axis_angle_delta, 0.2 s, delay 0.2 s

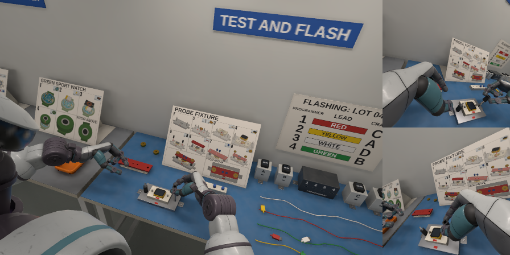R 578 -72 101, -15 79 -59, 98 18 -2, 3, tips 21 40 153, 24 74 155, 9 54 84. L 533 170 128, 13 -78 -61, -99 -17 0, 14, tips 22 -34 153, 23 -83 155, 9 -54 93. Camera 50 -398 858, 72 37 -59, 49 -87 4

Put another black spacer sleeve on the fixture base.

right position: 0.0 0.0 -1.5; gripper: 0.0; thumb: 0.0 0.5 -0.2; index: 0.1 -0.5 -0.1; middle: 0.0 0.0 0.1
left position: 0.0 0.0 0.0; gripper: 1.4; thumb: 0.0 -0.1 0.0; index: 0.0 0.0 0.0; middle: 0.0 0.0 -0.1
